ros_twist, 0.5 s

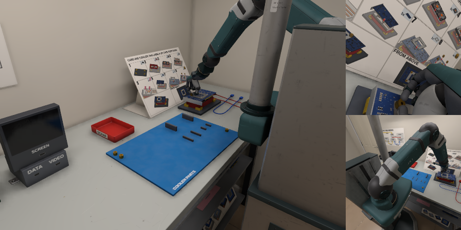R 323 612 67, 0 0 -100, 42 91 0, 1, tips 14 35 106, 20 58 108, 7 44 71. Base. Camera -625 25 478, 72 54 -43, 60 -80 2

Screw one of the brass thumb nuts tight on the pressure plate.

twist: {linear: {x: 0.000, y: 0.000, z: 0.000}, angular: {x: 0.00, y: 0.00, z: 0.00}}
gripper: {position: 0.006}
thumb: {thumb_x: 0.003, thumb_y: -0.017, thumb_z: 0.005}
index: {index_x: -0.002, index_y: 0.021, index_z: 0.005}
middle: {middle_x: 0.000, middle_y: 0.000, middle_z: 0.000}
cmd_vel: {linear: {x: 0.000, y: 0.000}, angular: {z: 0.000}}
